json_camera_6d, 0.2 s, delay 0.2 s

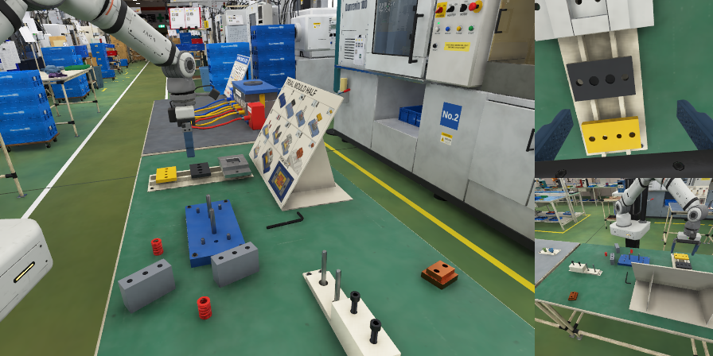R -223 -91 956, 4 91 40, 23 38 -89, 110. Base. Camera 405, -4 -91 -40
{"arm": {"position": [-0.223, -0.091, 0.956], "rotation": [0.972, -0.131, 0.194, 0.230, 0.382, -0.895], "gripper": 0.110}, "base": [0.000, 0.000, 0.000]}

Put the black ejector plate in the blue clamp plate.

{"arm": {"position": [-0.209, -0.055, 1.008], "rotation": [0.963, -0.150, 0.223, 0.264, 0.383, -0.885], "gripper": 0.110}, "base": [0.000, 0.000, 0.000]}
